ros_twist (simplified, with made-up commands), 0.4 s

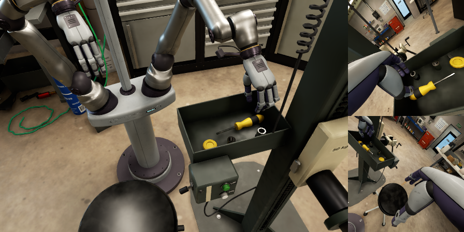R 309 -89 1255, 0 0 -100, 99 16 0, 106, tips 16 -12 136, 28 115 137, 6 116 138, -18 116 134. L 573 359 1111, 12 3 -99, -99 -2 -12, 40, tips 17 -23 136, 25 -79 138, 5 -80 138, -14 -80 134. Camera 1006 -37 1681, -64 18 -75, 35 93 -8

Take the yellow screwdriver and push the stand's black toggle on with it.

right_twist: {linear: {x: 0.000, y: 0.000, z: 0.000}, angular: {x: 0.00, y: 0.00, z: 0.00}}
right_gripper: {position: 0.106}
right_thumb: {thumb_x: 0.000, thumb_y: 0.000, thumb_z: 0.000}
right_index: {index_x: 0.000, index_y: 0.000, index_z: 0.000}
right_middle: {middle_x: 0.000, middle_y: 0.000, middle_z: 0.000}
right_ring: {ring_x: 0.000, ring_y: 0.000, ring_z: 0.000}
left_twist: {linear: {x: 0.003, y: 0.006, z: -0.059}, angular: {x: -0.01, y: -0.02, z: -0.02}}
left_gripper: {position: 0.040}
left_thumb: {thumb_x: 0.000, thumb_y: 0.000, thumb_z: 0.000}
left_index: {index_x: 0.000, index_y: 0.000, index_z: 0.000}
left_middle: {middle_x: 0.000, middle_y: 0.000, middle_z: 0.000}
left_ring: {ring_x: 0.000, ring_y: 0.000, ring_z: 0.000}
